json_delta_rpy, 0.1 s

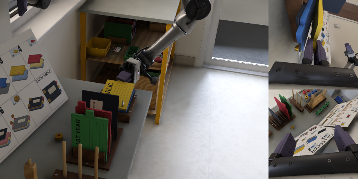R 434 -201 417, 71 42 -57, 68 -61 40, 94. L 159 107 66, 93 -34 -10, 11 0 99, 8. Base. Camera 1425 349 794, -85 -13 -51, -19 98 7

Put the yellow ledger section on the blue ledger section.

{"left": {"grip": 0.24}}
